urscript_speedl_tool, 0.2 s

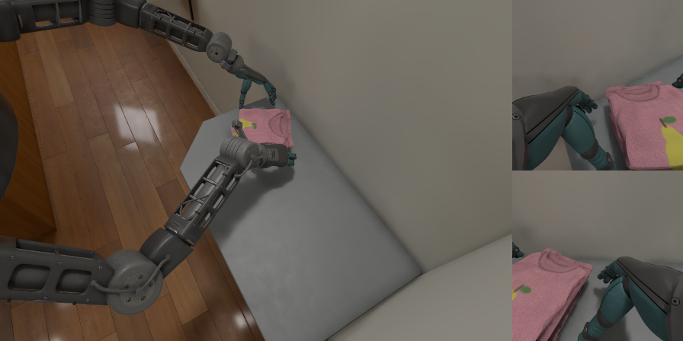R 63 748 520, -7 91 41, 99 2 13, 96, tips 15 -11 123, 21 104 125, 4 104 125, -12 104 122. L 22 748 748, 10 91 -41, -97 0 -23, 96, tips 15 11 123, 21 -104 125, 4 -104 125, -13 -105 121. Base. Camera 816, 2 85 53, 100 -2 0

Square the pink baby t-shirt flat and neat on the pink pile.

speedl(in_tool([-0.008, 0.002, 0.038, 0.00, 0.00, 0.00]), a=5) # right
rq_move(0) # right
set_thumb([0.000, 0.000, 0.000]) # right
set_index([0.000, 0.000, 0.000]) # right
set_middle([0.000, 0.000, 0.000]) # right
set_ring([0.000, 0.000, 0.000]) # right
speedl(in_tool([-0.007, -0.001, 0.038, 0.00, 0.00, 0.00]), a=5) # left
rq_move(0) # left
set_thumb([0.000, 0.000, 0.000]) # left
set_index([0.000, 0.000, 0.000]) # left
set_middle([0.000, 0.000, 0.000]) # left
set_ring([0.000, 0.000, 0.000]) # left
set_base([0.000, 0.000, 0.00])
